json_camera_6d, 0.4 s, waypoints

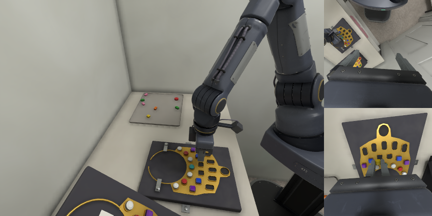R 133 161 551, 4 82 57, -17 57 -80, 15. L 363 -32 108, 5 82 57, 64 41 -65, 110. Base. Camera 518, -5 -82 -57
{"right": {"position": [0.133, 0.161, 0.551], "rotation": [0.985, 0.061, -0.162, -0.167, 0.571, -0.804], "gripper": 0.015}, "left": {"position": [0.363, -0.032, 0.108], "rotation": [0.769, -0.395, 0.504, 0.638, 0.411, -0.652], "gripper": 0.110}, "base": [0.000, 0.000, 0.000]}

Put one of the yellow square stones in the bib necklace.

{"right": {"position": [0.137, 0.169, 0.548], "rotation": [0.985, 0.059, -0.162, -0.167, 0.568, -0.806], "gripper": 0.000}, "left": {"position": [0.363, -0.032, 0.108], "rotation": [0.769, -0.394, 0.504, 0.638, 0.411, -0.651], "gripper": 0.110}, "base": [0.000, 0.000, 0.000]}
